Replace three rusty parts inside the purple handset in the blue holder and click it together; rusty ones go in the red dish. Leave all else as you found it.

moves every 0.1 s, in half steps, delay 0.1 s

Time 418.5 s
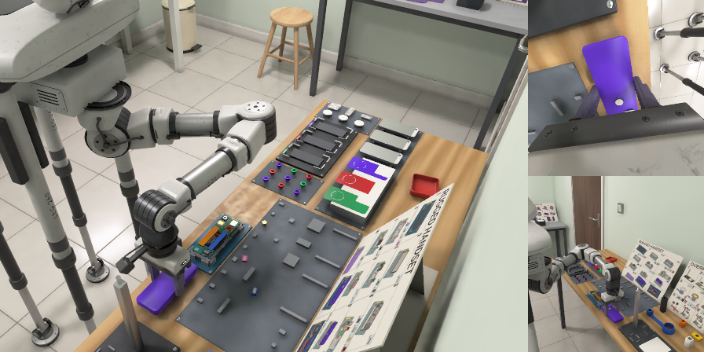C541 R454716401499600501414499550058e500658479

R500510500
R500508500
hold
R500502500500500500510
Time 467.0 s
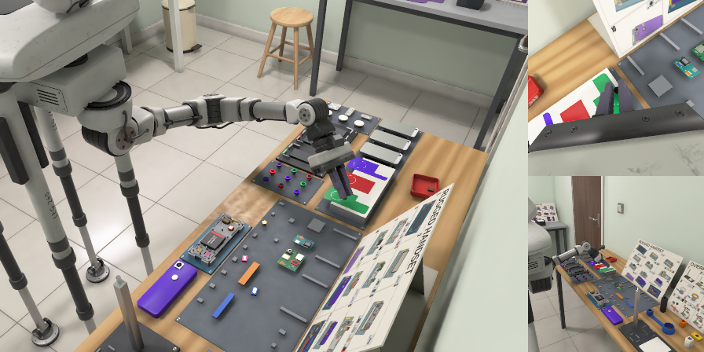C541 R562704466541571443420498440010e466692546

R603502542499462498500
R603504542500464500500
R603506542502464499500
R603508542502464499500
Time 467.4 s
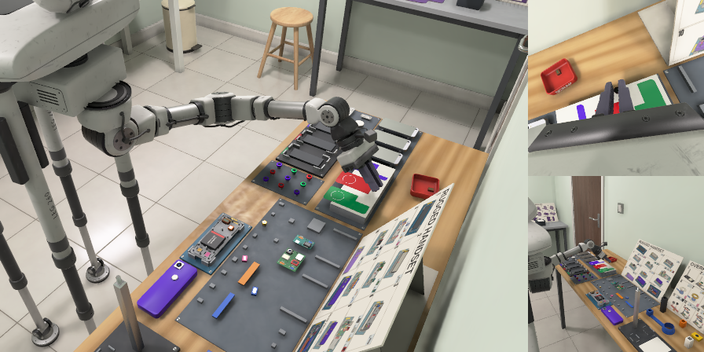C541 R584705475555572456439498421010e474687540

R603508541499466498500
R601512541499470498500
R598514540502472499500
R585516534502478499500
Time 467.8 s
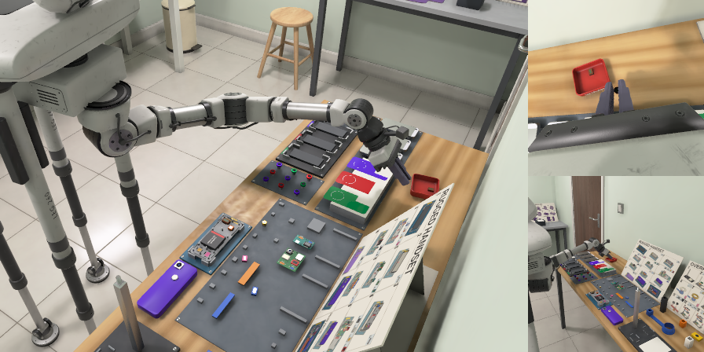C541 R606707485563572471460498408010e484681529

R571520529502486499500
R548522520501492497500
R529520508
R511514502500500500500
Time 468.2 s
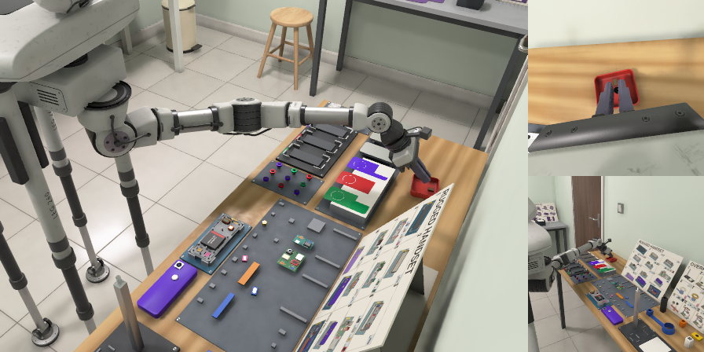C541 R620711492566572479471499404010e492677516

hold
hold
hold
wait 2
R501500497
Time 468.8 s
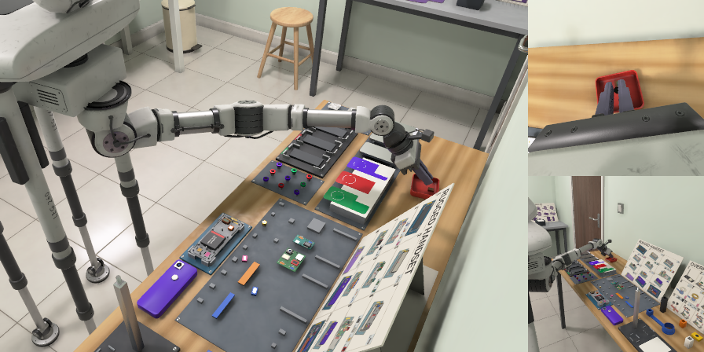C541 R622713492566572479471499404010e493677513

hold
hold
hold
R499510503
R499520503
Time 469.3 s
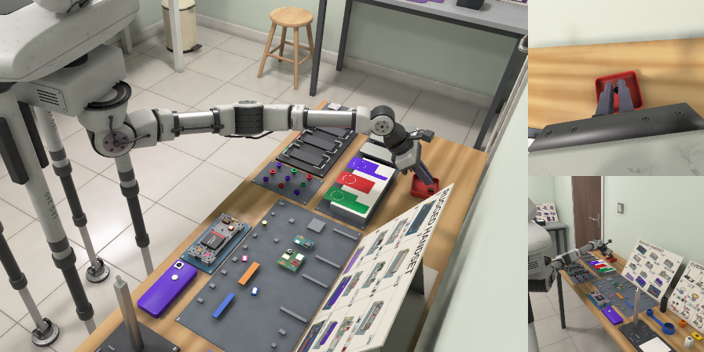C541 R622713492566572479471499404010e493678513

R501524502499500498500
R501518502
R500512500
R500508500
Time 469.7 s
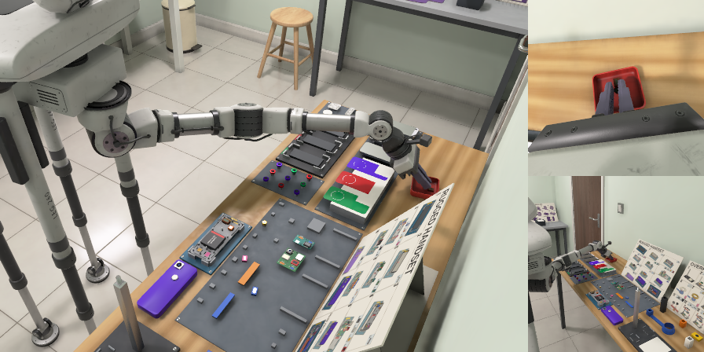C541 R622717492567571479471499404010e493680514

R500506500
R500504500500500500510
R500502500500500500507
hold
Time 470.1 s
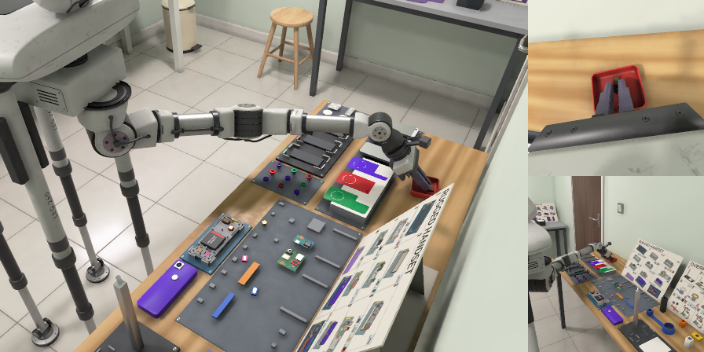C541 R622718492567571479471499404010e493680514

hold
hold
hold
hold
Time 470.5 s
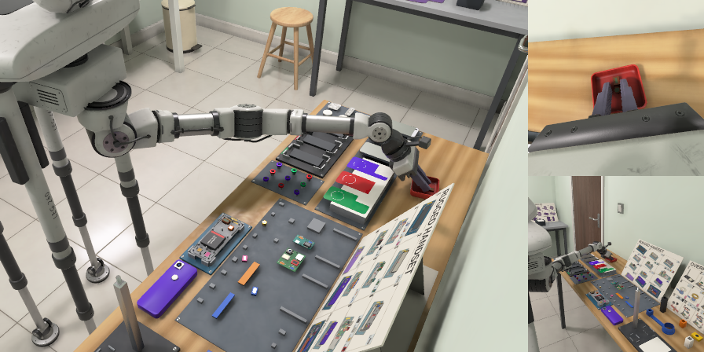C541 R622718492567571479471499404017e493680513

hold
R500490500
R497478499
R485470495500502500500
R469468492500508500507
R442468483500518500500
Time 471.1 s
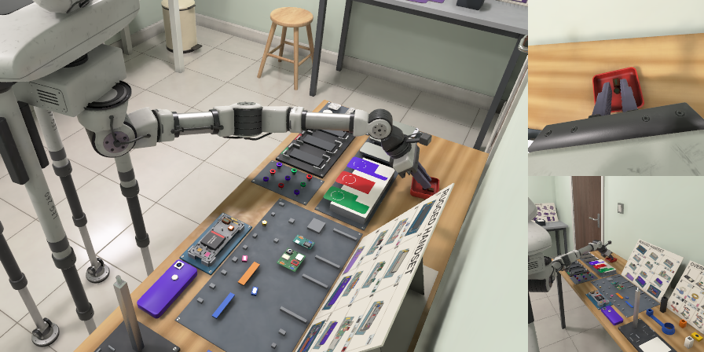C541 R621714492567571478470499405017e492679515

R416470474501530502500
R399476469501538502500e449532570
R394482467500542500500
R391486466500546500500
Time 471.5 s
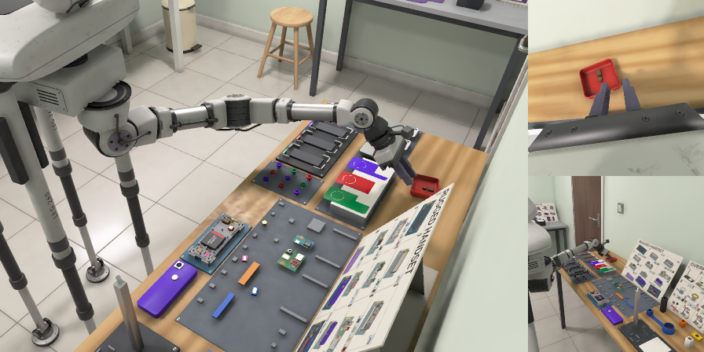C541 R605708487561571467453499412024e483683530

R389488465498548501500
R389490465499548503500
R389494465501546502500
R389496465501546502500
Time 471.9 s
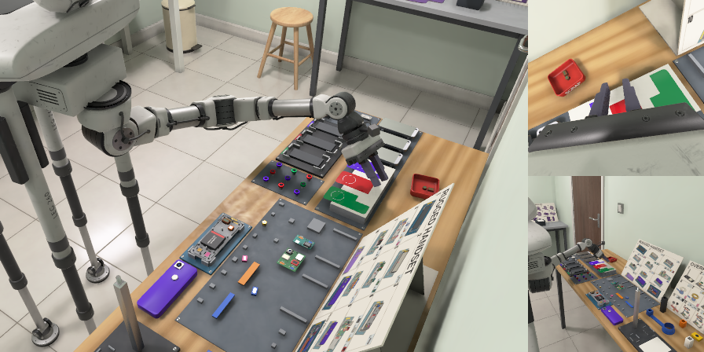C541 R579705479545571446424499435024e471691542

R389496465499548503500
R389496465499548503500
R389498467501548502500
R387500466501548502500
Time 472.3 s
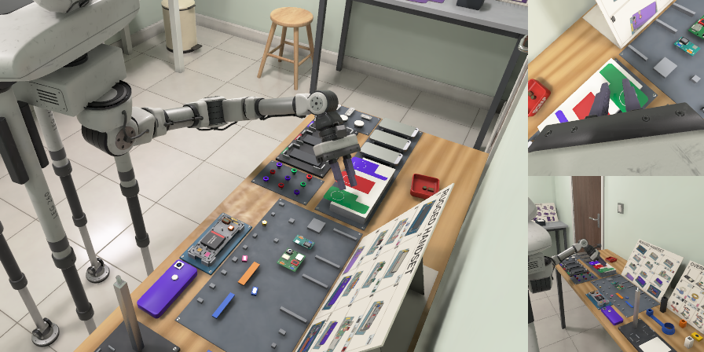C541 R558704472528571435408499460024e465694545

R387500466499546503500
R389502465498546501500
R389504465500546500500
R389504465501546502500
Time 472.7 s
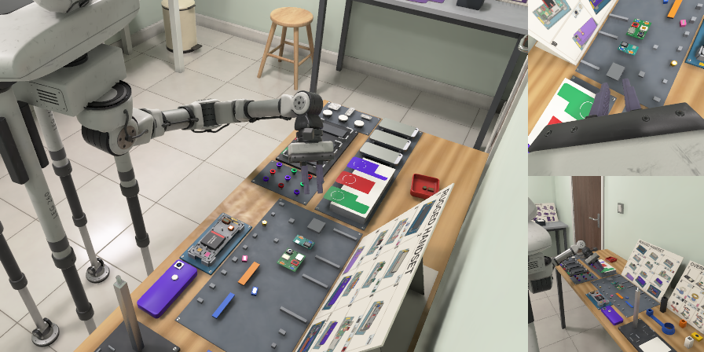C541 R532704464502571429400499496024e459699548

R387504466499544503500
R387506466499544503500
R389508467501542502500
R389512467501540502500
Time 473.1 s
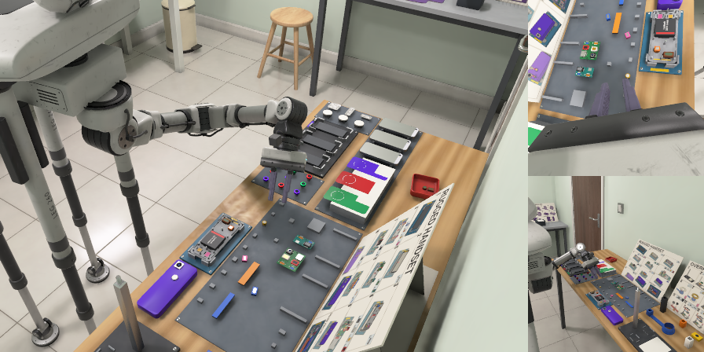C541 R511704458483571432403499523024e457702548

R392514468501536502500
R404516472499528503500
R423518476499520503500
R447520484
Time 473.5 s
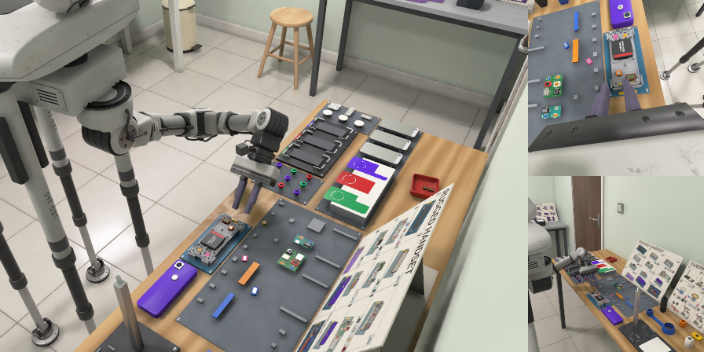C541 R489707451466571438412498547024e455707547

R469518490
R486512497
hold
hold
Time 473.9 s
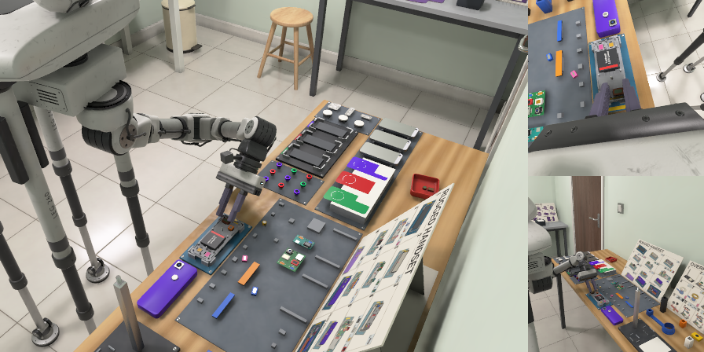C541 R481711449463571440414498550024e452710547

hold
hold
R499504498500502500500
R499508498
R499508498
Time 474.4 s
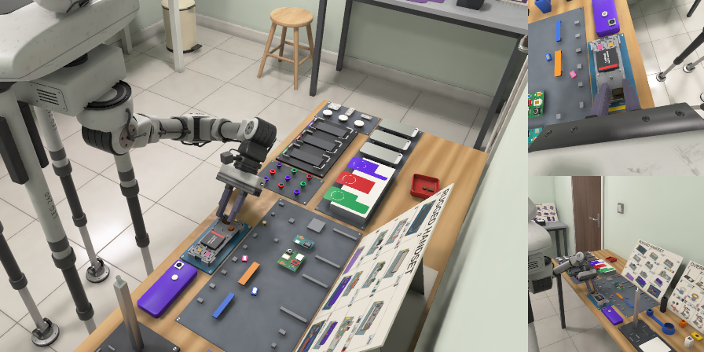C541 R481711449463571440414498551024e452710546

R500508500
hold
R500504500
hold
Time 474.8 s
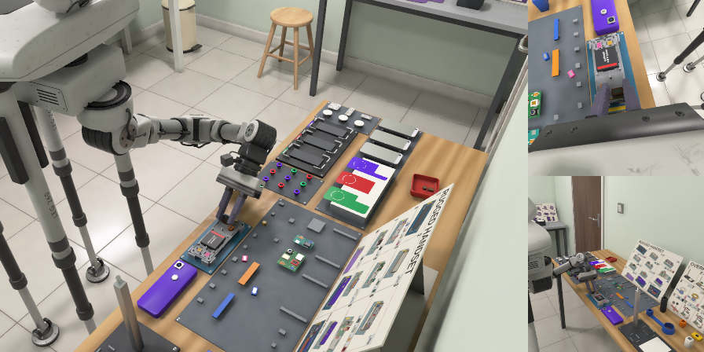C541 R481712449462570440414498551024e451711546

R500500500500500500476
hold
hold
hold
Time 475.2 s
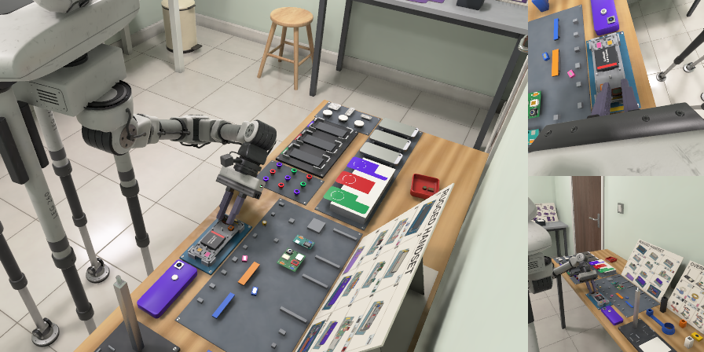C541 R481713449462570440414498551019e451711546

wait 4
R500496500
R500490500
R500484500
R503480501
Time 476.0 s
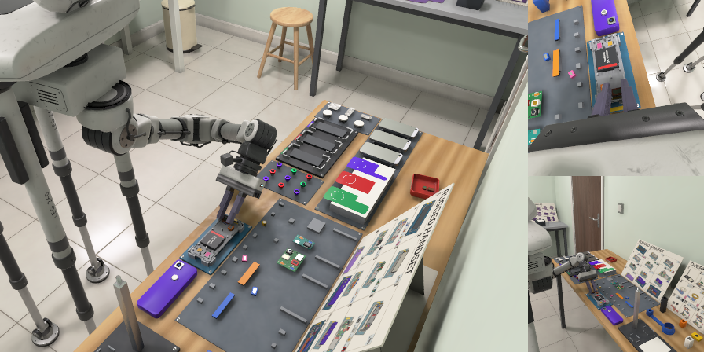C541 R481712449462571440414498551018e452711546

R519480506498496501500
R540484511500490500500
R565488519500478500500
R586490525499468498500
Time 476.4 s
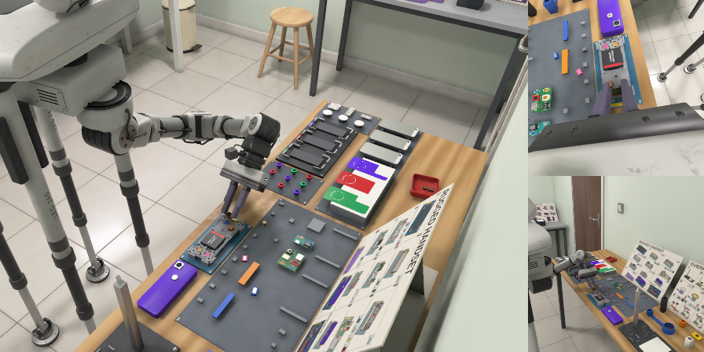C541 R487707450465570438412498547018e454707547

R599490531499460498500
R606492533500458500500
R609492534500456500500
R609494534500454500500
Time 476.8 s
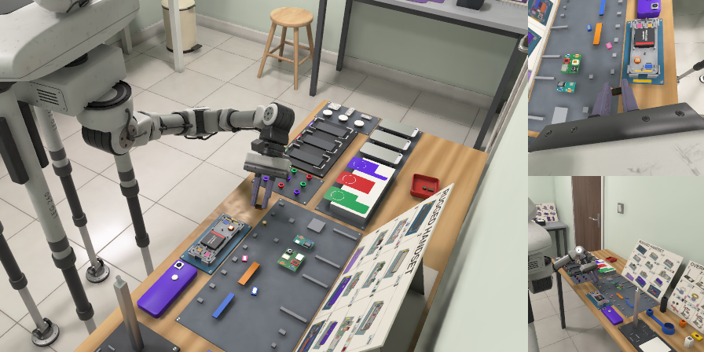C541 R508706457484570431402498520018e455704549

R609494534501454497500
R608496532501454497500
R608496532500454500500
R609496534500454500500
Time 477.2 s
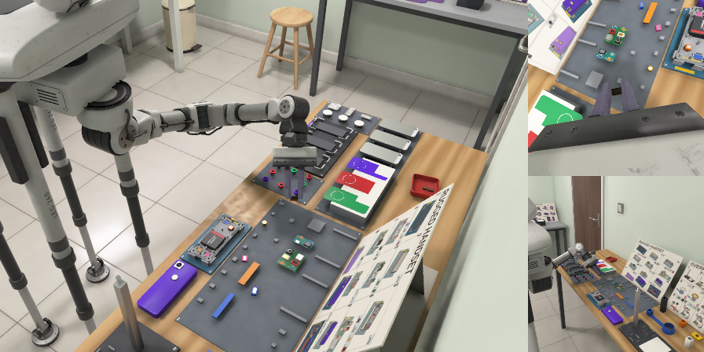C541 R528705463505571430400498491018e456701549

R609496534499454498500
R609498534499452498500e524488489
R608500532501454497500
R608500532501454497500
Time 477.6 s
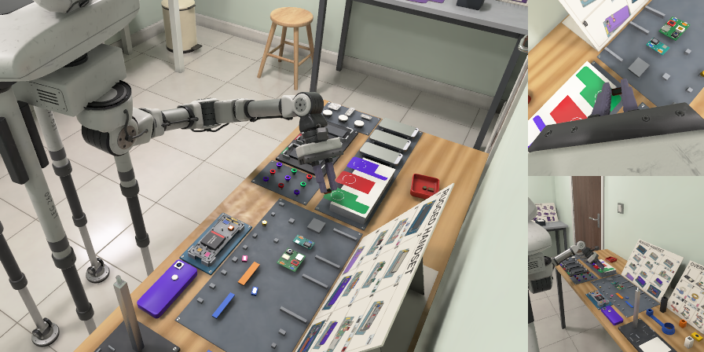C541 R551704471527571435409497458018e461697547

R609500534500454500500
R607500535500456500500
R606504533501456497500
R608504532501456497500
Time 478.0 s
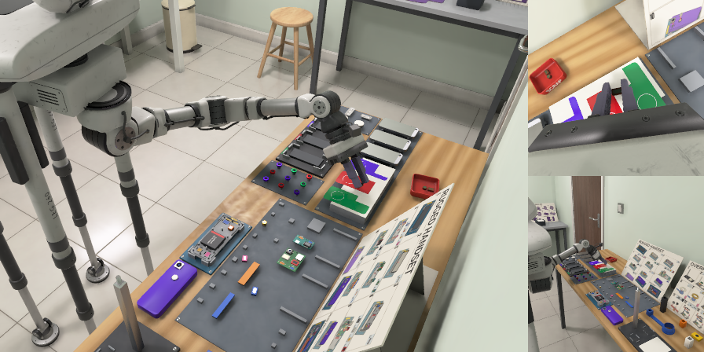C541 R574705478546572448427497432018e469692543

R609506534500458500500
R609508534500460500500
R606510533501462497500
R604514532501464497500
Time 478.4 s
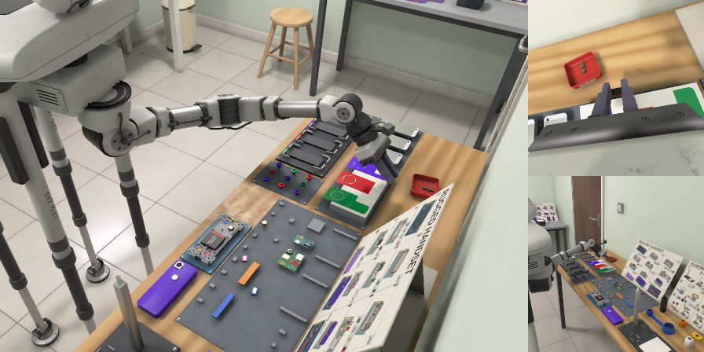C541 R597706485559572464451498413018e479685535

R590516528502472499500
R572520522500482500500
R551520515
R529522508501496497500
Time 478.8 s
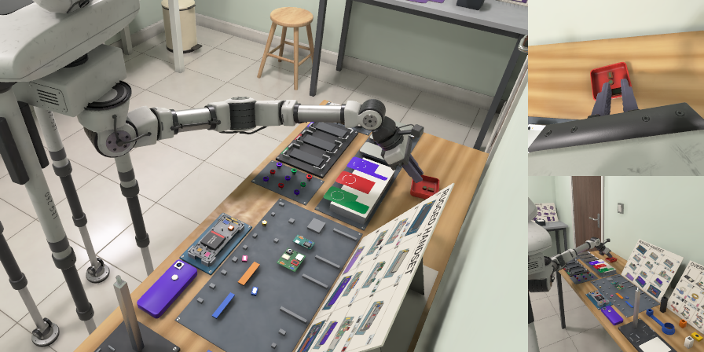C541 R615710492565572477469498405018e489680521

R511514502
hold
hold
R501512502
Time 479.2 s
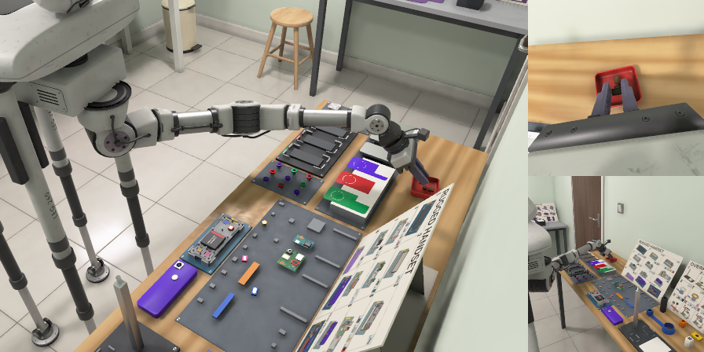C541 R619712493567572479471499404018e491680517

R499522503501500502500
R498524501
R499518498
R500514500
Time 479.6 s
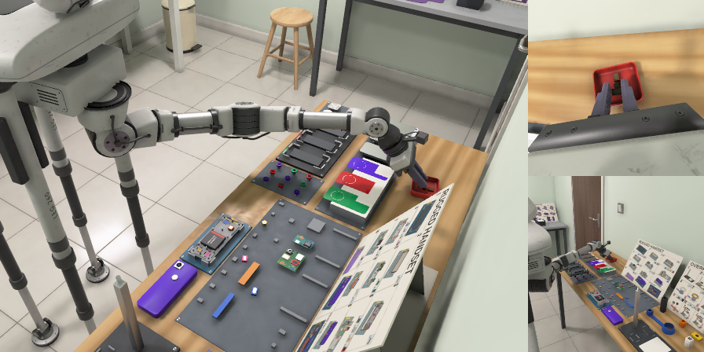C541 R619716493566572479471499404018e491681517

R500510500
hold
R500502500500500500510
R500502500500500500506
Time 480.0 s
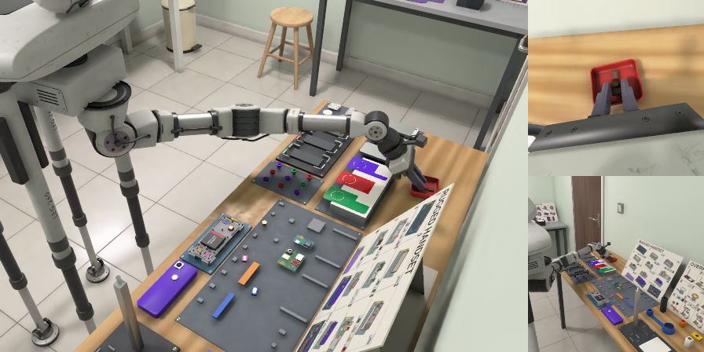C541 R619718493566572479471499404018e491682517

hold
hold
hold
R500500500
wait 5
R501498502
hold
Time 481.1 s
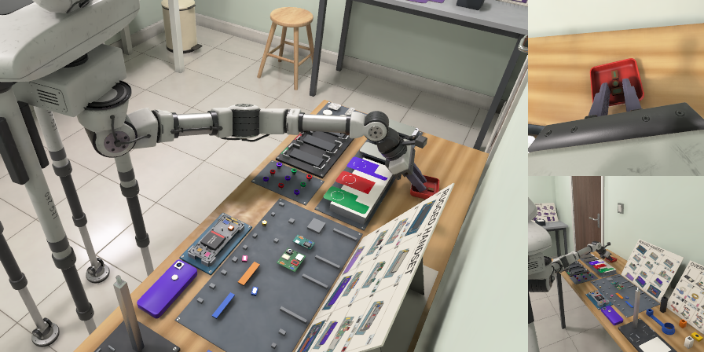C541 R619718493566572479471499404024e491682517

hold
hold
R500490500
R499478498
R490468495502504499500
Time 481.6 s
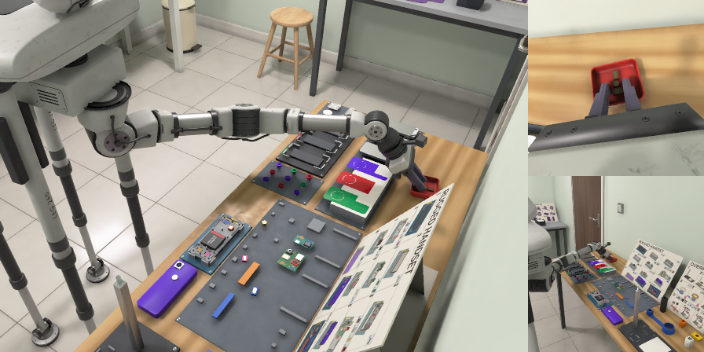C541 R619717493566572479471499404024e491682517

R476464488504510500500
R452464475510526498500
R429466458516544496500
R412476452522556496500
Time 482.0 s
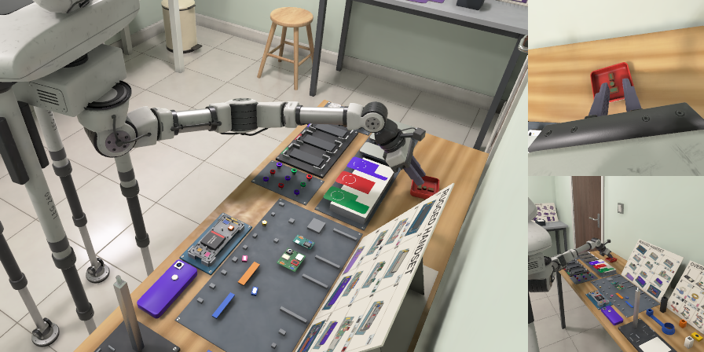C541 R614710490564572476462503408024e488680522

R404482448526564497500
R401488445528568496500
R400490444528570496500e478506527
R400494444528570496500
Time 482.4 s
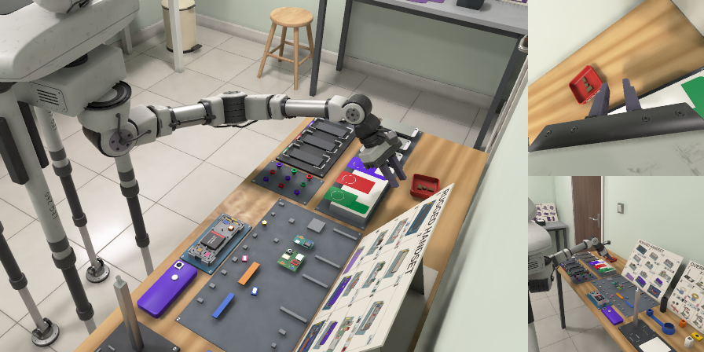C541 R595705480553576463427519435024e481682533

R401496445526570497500
R401498445528572496500
R401500445528572496500
R400502444528572496500
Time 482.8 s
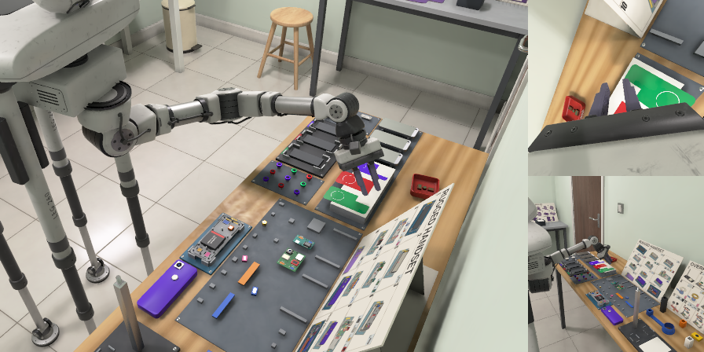C541 R574704468535583456406531484024e478681537

R400504444528570496500
R400506444528570496500
R400506444528570496500
R400508444529568498500
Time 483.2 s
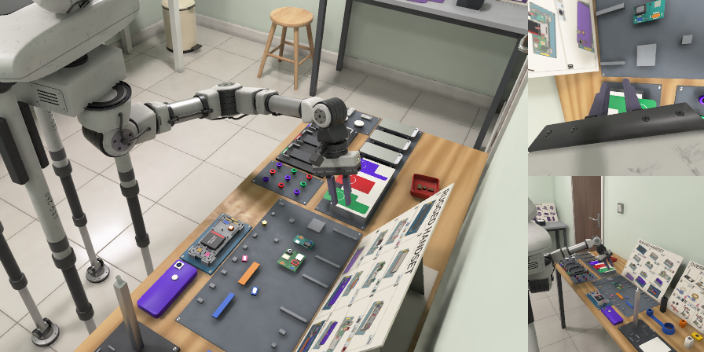C541 R553704456517590460413533538024e478677537

R401508445526568497500
R401510445526568497500
R401512445526566497500e527480464
R401514445526562497500e531486456
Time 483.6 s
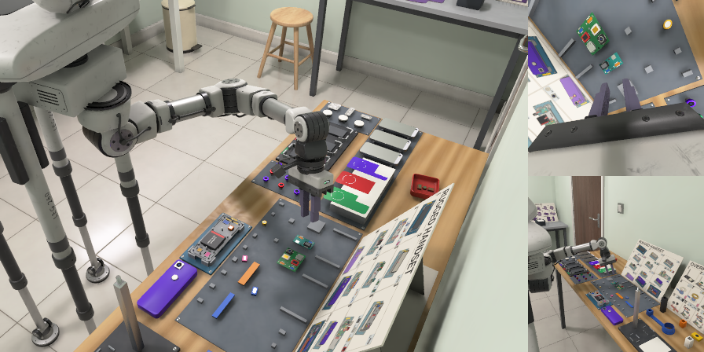C541 R532705445503597474444523580024e482672533

R401516445525560497500e532480454
R403520447523556498500e534478449
R408520449520550497500e532482443
R419520455516538496500e527488447
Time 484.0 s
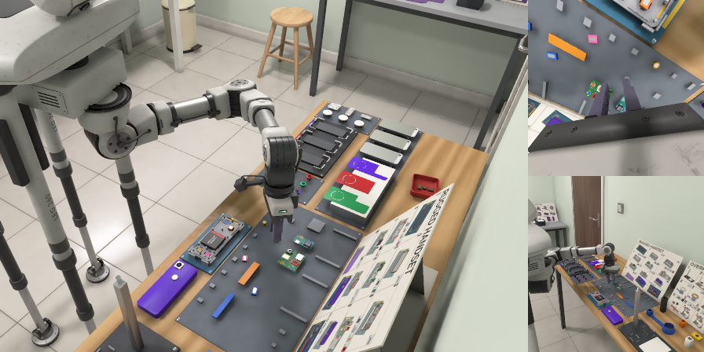C541 R511709433498600492485508599024e489668523

R434524465510526498500e523498457
R455526476504512500500e511510472
R475522486501504502500e506510487
R490512495
